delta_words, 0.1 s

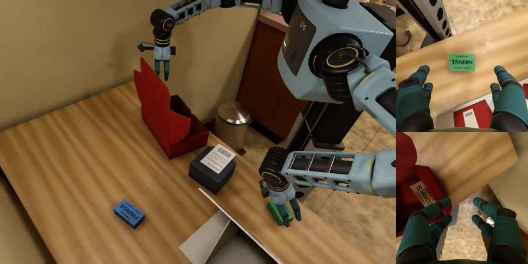R -83 610 950, 0 100 0, -13 0 99, 38, tips 19 -27 131, 19 27 131, -19 27 131, -19 -27 131. L 318 658 409, 37 91 15, 38 0 -93, 112, tips 19 65 131, 19 -65 131, -19 -65 131, -19 65 131. Base. Camera 1541, 8 70 71, 99 -11 0

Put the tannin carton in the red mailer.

R right 0 open 1t500500500i500500500m500500500r500499500 L right 11 down 20 away 2 tipnear 1 ccw 1 tipleft 1 close 8t500495500i500506500m500505500r500497500 B500500500
